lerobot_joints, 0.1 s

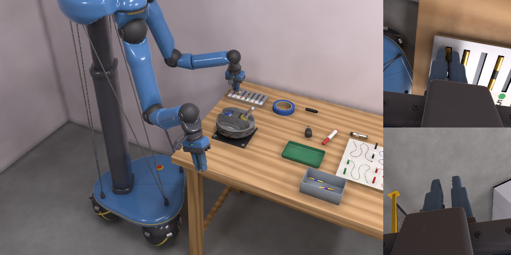R joints 54 13 114 0 -107 -112, 353 -596 962, 20 -27 -94, 82 -49 32, 16. L joints -12 14 89 -15 -99 72, 538 175 835, 12 23 -97, 89 -46 0, 7. Torso joints 691. Base. Camera 364 -1757 2039, -3 79 -61, 100 2 -2
{"right_j1.pos": 54.4, "right_j2.pos": 12.9, "right_j3.pos": 114.3, "right_j4.pos": 0.1, "right_j5.pos": -107.3, "right_j6.pos": -112.3, "right_grip.pos": 17, "left_j1.pos": -11.9, "left_j2.pos": 14.2, "left_j3.pos": 89.4, "left_j4.pos": -14.6, "left_j5.pos": -99.3, "left_j6.pos": 71.9, "left_grip.pos": 7, "t1.pos": 691.0, "forward.pos": 0.0, "left.pos": 0.0, "turn_left.pos": 0.0}

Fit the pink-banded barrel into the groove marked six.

{"right_j1.pos": 54.4, "right_j2.pos": 12.9, "right_j3.pos": 114.3, "right_j4.pos": 0.1, "right_j5.pos": -107.3, "right_j6.pos": -112.3, "right_grip.pos": 17, "left_j1.pos": -11.9, "left_j2.pos": 14.4, "left_j3.pos": 90.2, "left_j4.pos": -14.7, "left_j5.pos": -100.2, "left_j6.pos": 71.7, "left_grip.pos": 0, "t1.pos": 690.9, "forward.pos": 0.0, "left.pos": 0.0, "turn_left.pos": 0.0}
